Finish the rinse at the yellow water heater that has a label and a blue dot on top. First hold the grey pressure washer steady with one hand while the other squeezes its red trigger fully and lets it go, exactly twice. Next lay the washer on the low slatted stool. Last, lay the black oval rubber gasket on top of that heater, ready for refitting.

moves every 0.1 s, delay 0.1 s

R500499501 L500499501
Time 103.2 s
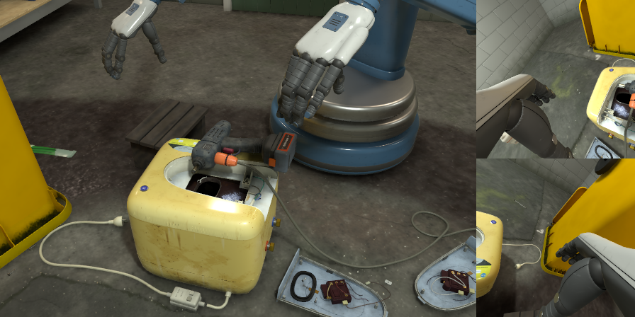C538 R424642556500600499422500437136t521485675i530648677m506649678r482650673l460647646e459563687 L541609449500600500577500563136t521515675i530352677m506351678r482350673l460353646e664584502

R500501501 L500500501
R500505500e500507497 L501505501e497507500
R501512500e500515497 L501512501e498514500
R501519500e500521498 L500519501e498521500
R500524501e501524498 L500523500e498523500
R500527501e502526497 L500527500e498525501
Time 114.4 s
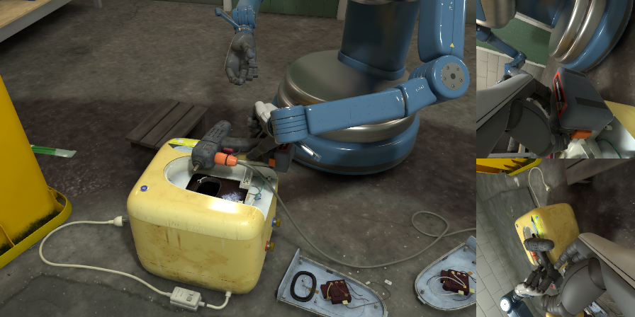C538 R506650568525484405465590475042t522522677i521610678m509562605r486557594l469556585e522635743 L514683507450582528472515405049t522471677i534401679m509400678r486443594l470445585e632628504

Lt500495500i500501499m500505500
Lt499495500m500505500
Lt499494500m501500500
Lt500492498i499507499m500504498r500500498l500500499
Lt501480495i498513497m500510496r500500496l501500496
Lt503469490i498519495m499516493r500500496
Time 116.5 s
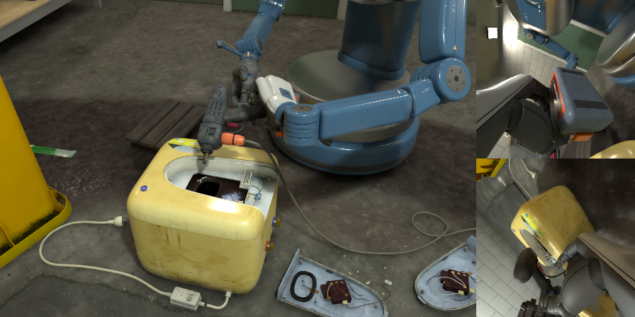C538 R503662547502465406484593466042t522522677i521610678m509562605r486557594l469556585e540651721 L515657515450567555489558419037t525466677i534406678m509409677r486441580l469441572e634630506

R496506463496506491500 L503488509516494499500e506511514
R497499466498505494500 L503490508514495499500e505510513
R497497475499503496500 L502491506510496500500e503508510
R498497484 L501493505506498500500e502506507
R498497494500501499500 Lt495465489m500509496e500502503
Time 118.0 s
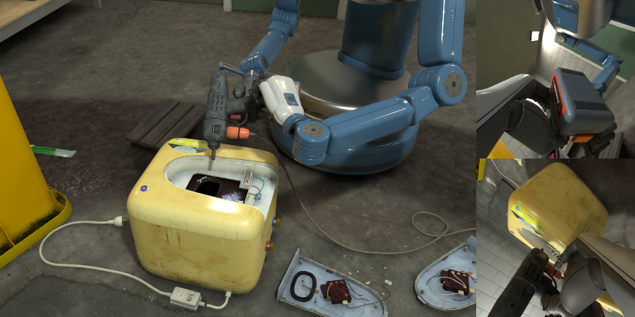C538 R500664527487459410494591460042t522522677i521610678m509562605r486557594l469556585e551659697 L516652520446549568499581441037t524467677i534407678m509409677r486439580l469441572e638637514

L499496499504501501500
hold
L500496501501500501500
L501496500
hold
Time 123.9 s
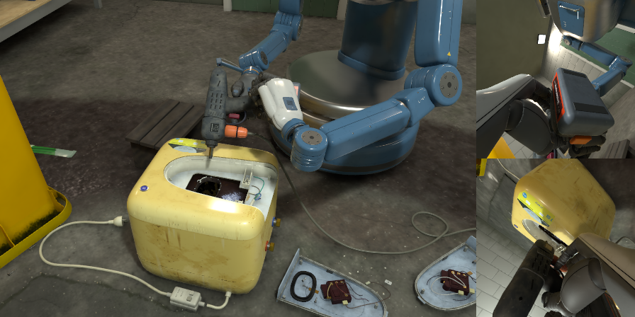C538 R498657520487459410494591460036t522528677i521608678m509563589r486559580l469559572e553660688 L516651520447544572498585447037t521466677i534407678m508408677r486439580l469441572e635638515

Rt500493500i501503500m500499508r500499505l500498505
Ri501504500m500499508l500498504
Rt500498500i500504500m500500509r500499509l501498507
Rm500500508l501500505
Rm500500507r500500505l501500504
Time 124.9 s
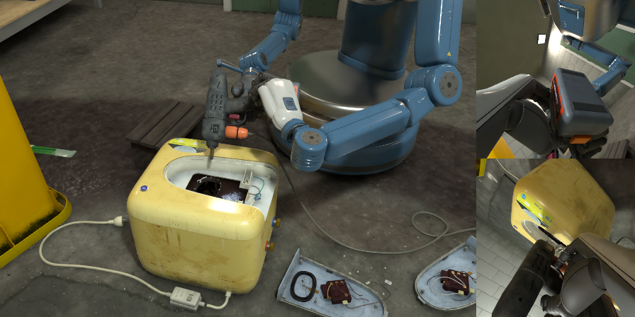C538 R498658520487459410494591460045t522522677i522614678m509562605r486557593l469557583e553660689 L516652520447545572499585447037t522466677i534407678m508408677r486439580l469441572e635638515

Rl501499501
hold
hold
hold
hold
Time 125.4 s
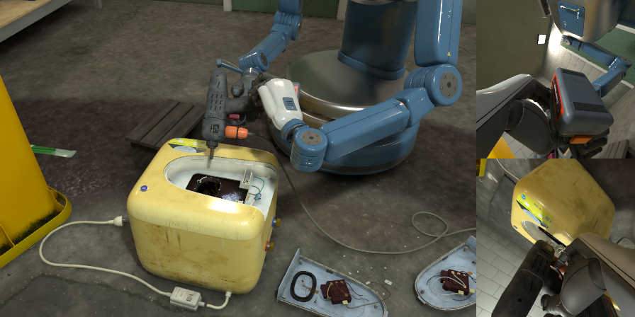C538 R498659520487459410494591460042t522522677i522611678m509562605r486557594l470556584e553659689 L516651520447544572498585447037t522466677i534407678m508408677r486439580l469441572e635638515

hold
hold
hold
hold
hold
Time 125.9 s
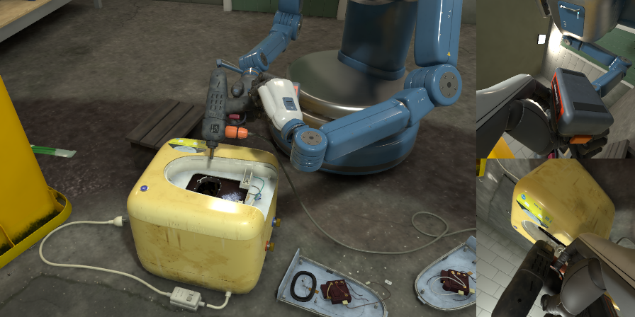C538 R498659520487459410494591460042t522522677i522611678m509562605r486557594l470556584e553659689 L516651520447544572498585447037t522466677i534407678m508408677r486439580l469441572e635638515

hold
hold
hold
hold
hold
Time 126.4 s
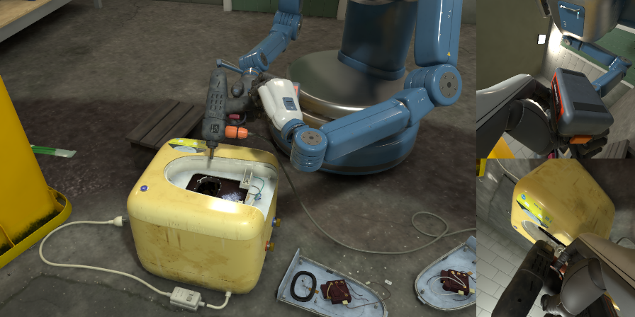C538 R498659520487459410494591460042t522522677i522611678m509562605r486557594l470556584e553659689 L516651520447544572498585447037t522466677i534407678m508408677r486439580l469441572e635638515

R500496499t500502500i500498500
R500493498t500505500i500495500
hold
Rt500505500i499500500
Rt500504500i500501500
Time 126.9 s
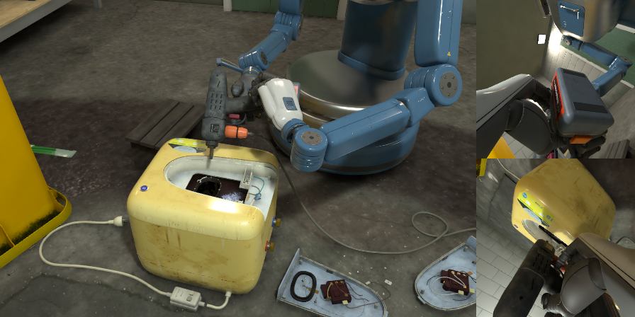C538 R498657520487459410494591460038t522526677i522609678m509562605r486557594l470556584e553660688 L516651519447544572498585447037t522466677i534407678m508408677r486439580l469441572e635637515

Rt500504500
Rt500505499i501493499
Rt501516497i502480497m500500496r500500496l500500497
Rt502527494i503469494
Rt502531493i503468493m500500495r500500496l501501496
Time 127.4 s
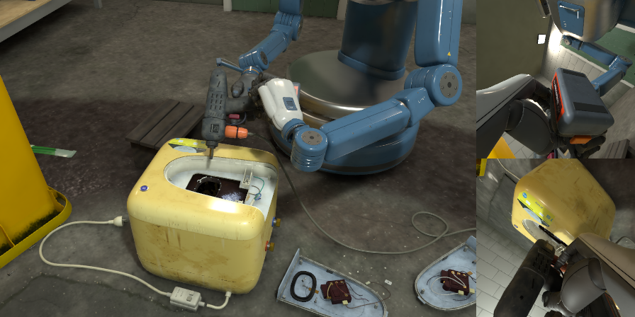C538 R498657520487459410494591460034t522530676i522608678m509562605r486557593l470556584e553660688 L516651519447545572498585447037t522466677i534407678m508408677r486439580l469441572e635638515

Rt502533492i503470493m500500495r500500496l501501496
Rt502534491r500500496
Ri504471493m500500496r500500496l500501497
Rm500500496r499501496l500501497
hold
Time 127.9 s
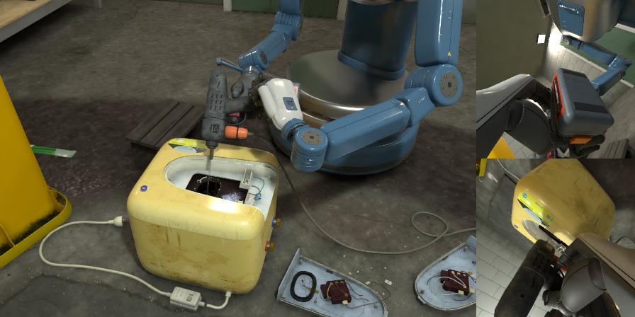C538 R498657520487460410494591460029t522532676i521602677m509562597r486557586l470557578e553660688 L516651519447545572499584446037t521467677i534407678m508408677r486439580l469441572e635637515

Rm500500496r500501496l500501497
Rm500500496r500501496l500501497
Lt498463488i499511497m500508497
Rm500501497r499502498l500501498
hold
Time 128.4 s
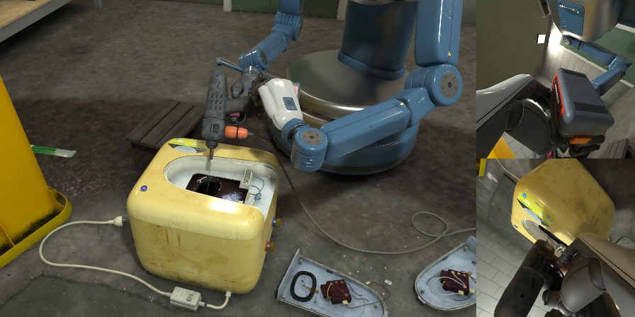C538 R498657520487460409494592460029t522532677i522602677m509562591r486559581l469559573e553660688 L516651519447545572499584446037t521466677i534407678m508408677r486439580l469441572e635637515

hold
Rm500501499r500502499
hold
hold
hold
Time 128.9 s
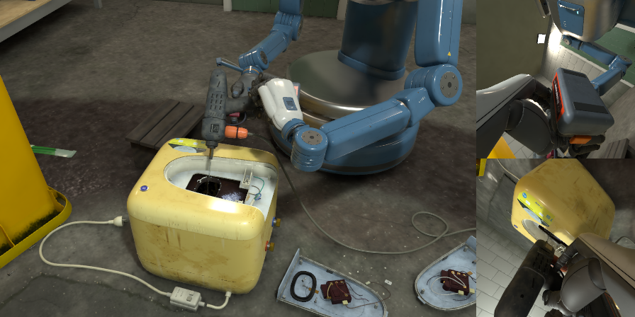C538 R498657520487460410494591460030t522532677i522602677m509564589r486561579l469560572e553660688 L516651519447545572499584446037t521466677i534407678m508408677r486439580l469441572e635637515

hold
hold
hold
Rt502527493i503477494
Rt501510498i501491498
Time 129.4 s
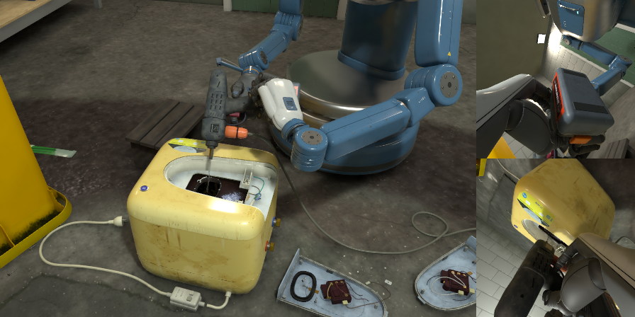C538 R498657520487460410494591460030t522532677i522602677m509564589r486561579l469560572e553660688 L516651519447545572499584446037t521466677i534407678m508408677r486439580l469441572e635637515

Rt500499500i500501500
hold
Rt500501500i500498500
Rt500501500i500497500
Rt500500499i500498500
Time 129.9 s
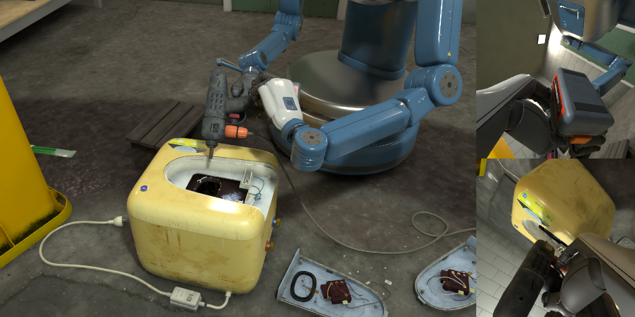C538 R498657520487459410494591460037t522528677i521608678m509564589r486561579l469560572e553660688 L516651520447544572498585447037t522466677i534407678m508408677r486439580l469441572e635638515

Rt500495500i500502500m500499504r500499502l500499502
Rt499493500i500504500m500499508r500495505l501496504
Ri500505500m500500510r500499507l500498506
Rt500498500i500505500m500500509r500499505l502497506
Rm500499508r500502507l501499508
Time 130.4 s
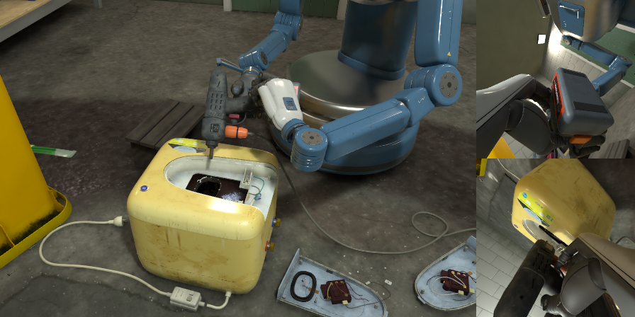C538 R498657520487459410494591460044t521521677i521611678m509563596r486558584l469556576e553660688 L516651519447545572499585447037t522466677i534407678m508408677r486439580l469441572e635638515

Rt500501500m500499506
Rt500501500i500503500m500499504r500500503l500501504
Rr500499502l500500502
R501501501
R501503502r500499502
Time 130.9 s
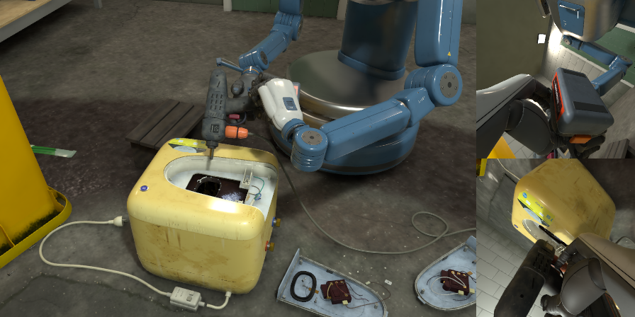C538 R498657520487459410494591460044t521522677i522613678m509562605r486559591l469556584e553660688 L516651519447545572499584447037t522466677i534407678m508408677r486439580l469441572e635638515

R500503503i500499500r500499502
Ri500498500
R500499501
Ri500497500
hold
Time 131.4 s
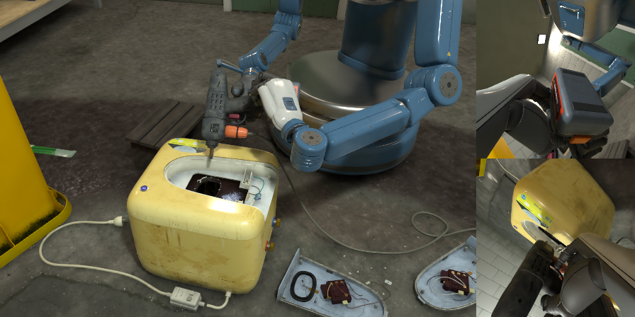C538 R499659520487459410494591460044t521522677i521613678m509562605r486557593l469555585e553659689 L516651520447544572498585447037t522466677i534407678m508408677r486439580l469441572e635638515

hold
hold
hold
hold
hold
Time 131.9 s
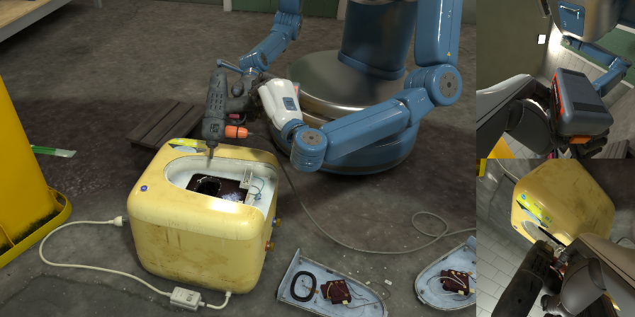C538 R499659520487459410494591460043t521522677i521611678m509562605r486557593l469555585e553659689 L516651520447544572498585447037t522466677i534407678m508408677r486439580l469441572e635638515

hold
hold
hold
hold
R501503506
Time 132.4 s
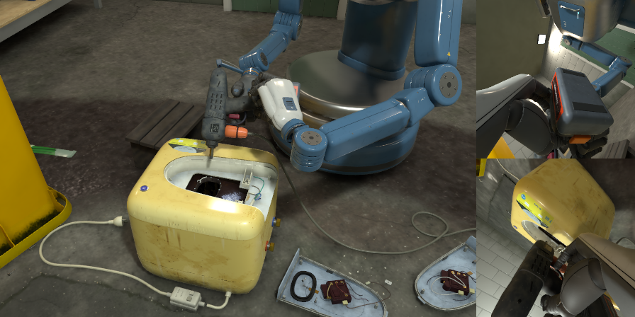C538 R499659520487459410494591460043t521522677i521611678m509562605r486557593l469555585e553659689 L516651520447544572498585447037t522466677i534407678m508408677r486439580l469441572e635638515

R502509514
R501514524500500501500e488497527
R497515533501499502500e478494536
R487508542502497505500e462488546
R480501545503495507500e452482550 Le498497497
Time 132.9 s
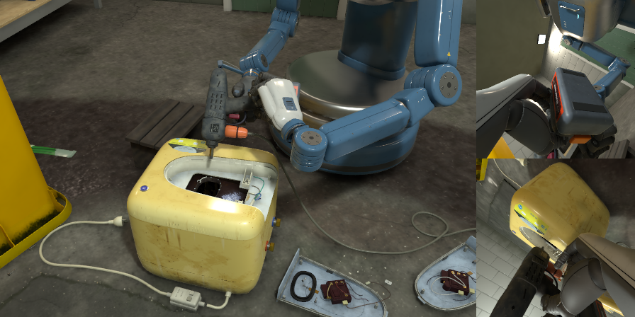C538 R498664529487460409493592461043t521522677i521611678m509562605r486557593l469555585e550658699 L516651520447544572498585447037t522466677i534407678m508408677r486439580l469441572e635638515

R483497531e461485534 Le502492490
Re479493514 Le505487482
R500498501500499501500e493499501 Le507483478
Re498500499 Le508479473
Le511471465
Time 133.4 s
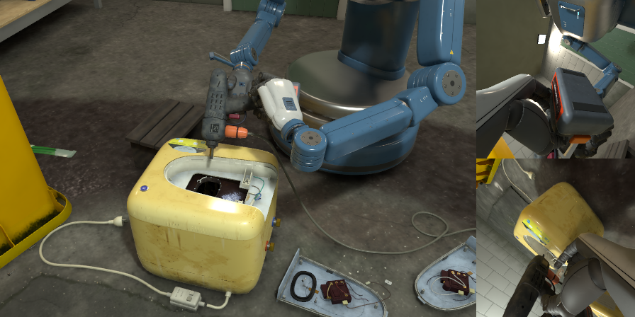C538 R493664541494463408489592463043t521522677i521611678m509562605r486557594l469555585e537653713 L516651520447544572498585447037t522466677i534407678m508408677r486439580l469441572e636636513

R500498500499500500500 Le513464457
L502496498499500501500e510467463
Le504478477
L501496500e501481481
R500498501 Le500481482
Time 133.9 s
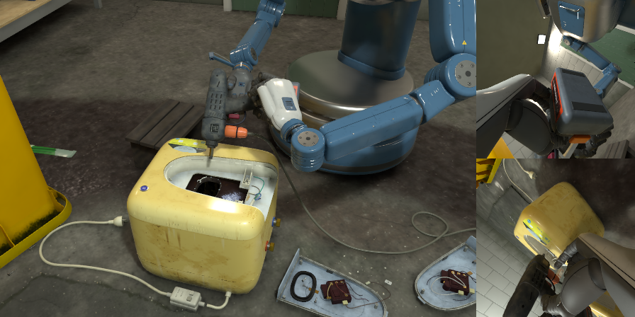C538 R493664541494462408489592463043t521522677i521611678m509562605r486557594l469555585e536653713 L516651520447544573498585447037t522466677i534407678m508408677r486439580l469441572e640624499

Le499481483
R499499502 Le498481485
R490497517502498503500e490493514 L497495504498499501500t499463488i498512497m500508498
R478494537504495507500e479484533 L493495510497498500500e502503503
R470492551505493509500e470477545 L485493521494496500500e504515512
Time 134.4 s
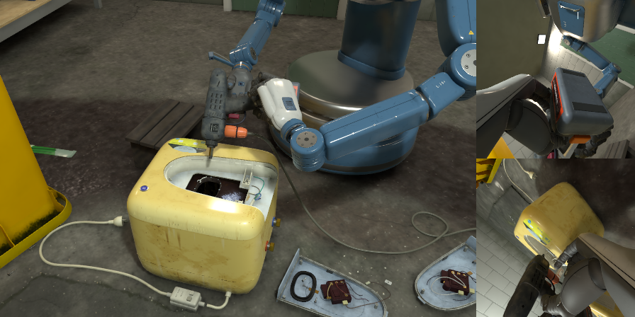C538 R492664543495463407488592464043t521522677i521611678m509562605r486557594l469555585e535652715 L516651520447545572499584446037t522466677i534407678m508408678r486439580l469441572e641615492

R469491553505493510500e470473546 L478491530492493500500e505519516
R469490553504493510500e476472543 L472490538490491499500
R468490553504493510500e470466544 L468490543490490499500
R468490552504493510500e461457545 L466490545489490499500t502465490i498515495m500513494
R468491552505493510500e459452544 L466490546489489499500
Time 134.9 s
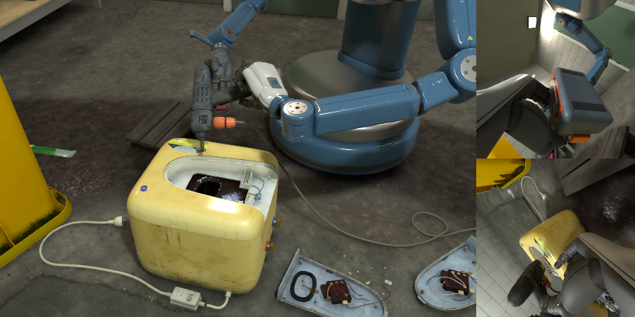C538 R478661569511473404477593471043t521522677i521611678m509562605r486557594l469555585e523639737 L503650535442556559509577436037t522466677i534406678m509408678r486439580l469441572e643621496

R469490552505493510500 L466489546488489499500
R470490552504493510500 L466489546488489499500
R469490552504493510500 L466491545488489499500
R470491551505493510500 L466494545489490499500e467485491
R473491545504494509500 L470497540490491500500e464481489
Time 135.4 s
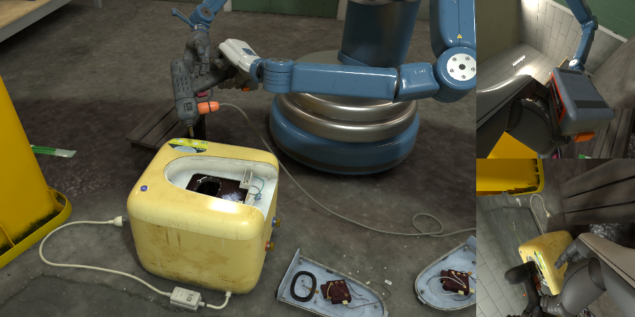C538 R462658595526485405465590476043t521522677i521611678m509562605r486557594l469555585e508616758 L484649557437569536526562426037t527468677i533408677m509411676r486439580l469441572e635619494

R477492538503495507500 L476500533491492500500e465478488
R481493533502495506500 L480503528492493500500e464475488
R483493529502496506500 L482504525493494501500e463474491
R485495527502496505500 L485505522494496501500e470488500
R486495525502497505500 L487507520494496501500e482514515
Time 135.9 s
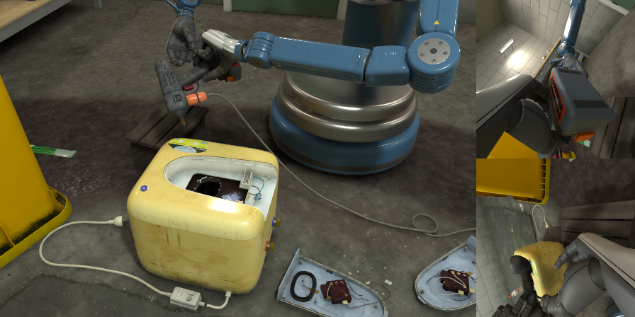C538 R451655614536495407455587478043t521522677i521611678m509562605r486557594l469555585e508605766 L471652573436575518538551422037t527468677i533408677m509411676r486439580l469441572e616607489

R486494524502497505500 L487508519494496500500e490533527
R484494527503496505500 L485512520494495500500e491541537
R478492537504495507500 L480519525493494500500e488547549
R472491546504494509500 L476530531491493500500e484551559
R470491551505493509500 L475535533490492499500
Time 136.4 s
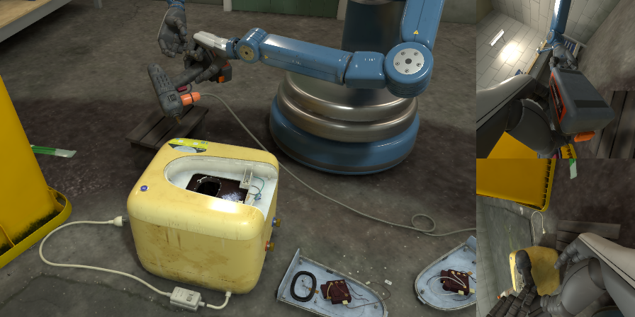C538 R443653629542504409449583480043t521522677i521611678m509562605r486557594l469555585e508598771 L462661584437577507544543422037t527468677i533408677m509411676r486439580l469441572e608621503

R471491551505493509500 L476536532490492499500
R471489550505493510500 L476536532491492500500e482532561
R471489550505493510500 L476536533491493500500
R471490550505493509500 L476536533490493500500
R471490550505493509500 L477536534490493500500
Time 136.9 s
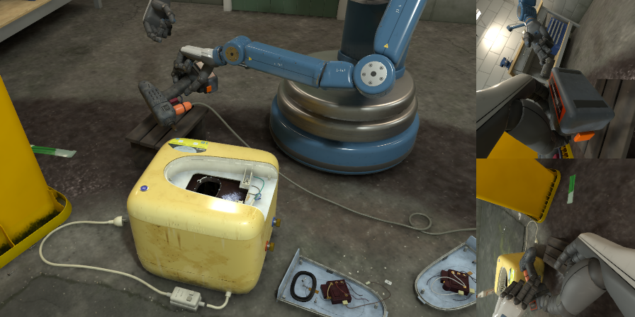C538 R428650655550520415437576481043t521522677i521611678m509562605r486557594l469555585e508590776 L449682599441580489556531423037t527467677i534407677m509411676r486439580l469441572e599639532

R471490550505492509500 L477536534490493499500
R472490549505493510500e488489499 L477536533491493499500e476507561
R474491545505493509500 L478535533491494499500e469497548
R479492538504494507500 L481533528492495500500e469491537
R484493528503496505500 L487527520494497501500e475491526
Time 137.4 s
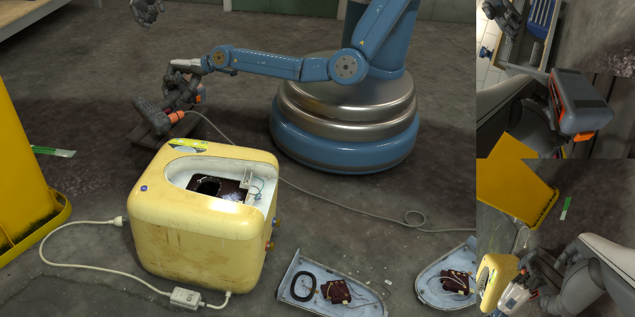C538 R414646681554536424428567480043t521522677i521611678m509562605r486557594l469555585e505585776 L437703613447580471566518427037t527467677i534407677m509410677r486439580l469441572e587645562

R491495518502498504500 L494522511496498501500e483492515
R496497508501499502500 L499516505e487494505
L500512503e490494501
L501509502e491495500
L502507501e493497501
